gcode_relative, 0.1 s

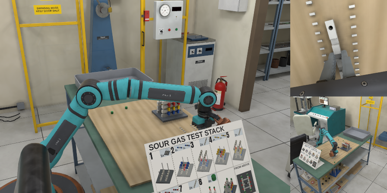R 861 371 34, -1 0 -100, 62 79 0, 14. Base. Camera 1065 -829 758, -37 84 -39, 92 40 1

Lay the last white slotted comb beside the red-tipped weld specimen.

G91 G1 X0.0 Y0.0 Z5.6 A0.0 B0.0 C0.0 S0.5
